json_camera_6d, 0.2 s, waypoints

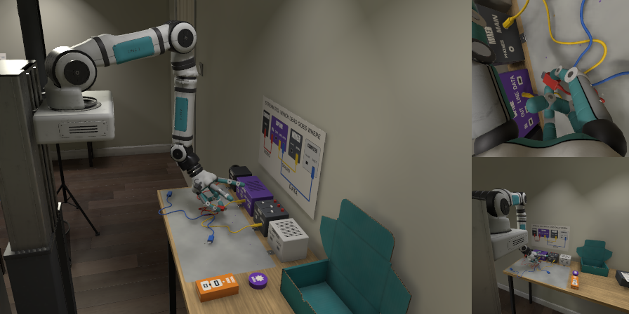R -62 185 1392, 56 82 11, -44 18 88, 90, tips 0 -124 124, 15 -8 147, -12 -17 93, -11 10 146, -112 -36 130. Base. Camera 745, 5 -93 -37
{"arm": {"position": [-0.062, 0.185, 1.392], "rotation": [-0.704, 0.537, -0.465, -0.441, 0.183, 0.879], "gripper": 0.090, "thumb": [0.000, -0.124, 0.124], "index": [0.015, -0.008, 0.147], "middle": [-0.012, -0.017, 0.093], "ring": [-0.011, 0.010, 0.146], "little": [-0.112, -0.036, 0.130]}, "base": [0.000, 0.000, 0.000]}

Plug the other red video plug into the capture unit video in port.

{"arm": {"position": [-0.059, 0.171, 1.426], "rotation": [-0.591, 0.587, -0.554, -0.558, 0.198, 0.806], "gripper": 0.075, "thumb": [0.000, -0.125, 0.123], "index": [0.001, 0.000, 0.139], "middle": [-0.012, -0.017, 0.093], "ring": [0.001, 0.001, 0.138], "little": [-0.112, -0.036, 0.130]}, "base": [0.000, 0.000, 0.000]}
